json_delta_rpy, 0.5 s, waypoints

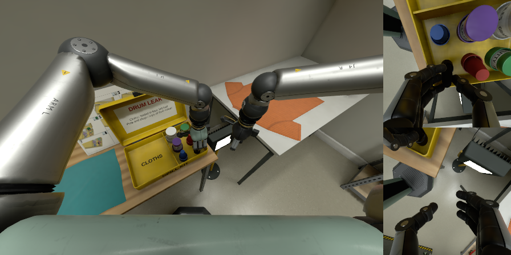R 439 -201 134, 1 1 -100, 86 -51 0, 37, tips 0 -28 145, 23 26 147, 0 26 147, -23 26 147. L 466 -29 84, -1 0 -100, 97 26 -1, 17, tips 0 17 145, 23 -11 145, 0 -17 147, -23 -11 145. Base. Head 0 52. Camera 131 -2 649, 61 0 -79, 0 -100 0

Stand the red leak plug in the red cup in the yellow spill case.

{"right": {"position": {"x": 0.0, "y": 0.1, "z": 0.1}, "rotation": {"roll": 0.3, "pitch": 0.5, "yaw": 0.0}, "grip": 0.30, "thumb": {"thumb_x": 0.0, "thumb_y": -0.8, "thumb_z": -0.1}, "index": {"index_x": 0.0, "index_y": -0.7, "index_z": -0.4}, "middle": {"middle_x": 0.0, "middle_y": -0.1, "middle_z": 0.1}, "ring": {"ring_x": 0.0, "ring_y": 0.1, "ring_z": -0.1}}, "left": {"position": {"x": -0.2, "y": 0.0, "z": -12.8}, "rotation": {"roll": -0.1, "pitch": 0.0, "yaw": 0.0}, "grip": 0.02, "thumb": {"thumb_x": 0.0, "thumb_y": -6.5, "thumb_z": -2.0}, "index": {"index_x": 0.0, "index_y": 0.1, "index_z": 0.0}, "middle": {"middle_x": 0.0, "middle_y": 9.3, "middle_z": -3.2}, "ring": {"ring_x": 0.0, "ring_y": -0.2, "ring_z": -0.3}}, "base": {"forward": -0.2, "left": -0.2, "turn_left": 0.0}}
